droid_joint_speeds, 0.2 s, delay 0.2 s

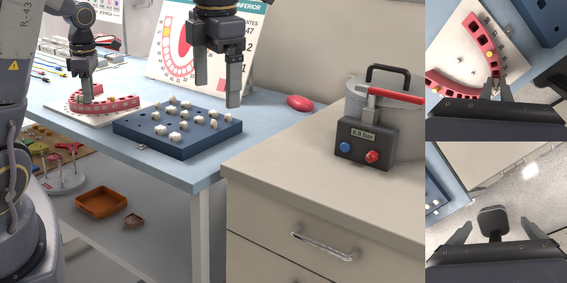R joints -27 20 -10 93 -16 74 30, 443 -139 253, 0 1 -100, -12 -99 -1, 110. L joints 60 35 37 92 -46 57 -36, 421 475 58, 0 0 -100, -52 -85 0, 17. Torso joints 515. Base. Camera 34 -781 511, 48 77 -42, 85 -53 -1

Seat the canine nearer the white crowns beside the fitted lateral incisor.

[0.00, 0.00, 0.00, 0.00, 0.00, 0.00, 0.00, 0.00, 0.00, 0.00, 0.00, 0.00, 0.00, -0.01, 0.00, 1.00, 0.000, 0.000, 0.000, 0.00]
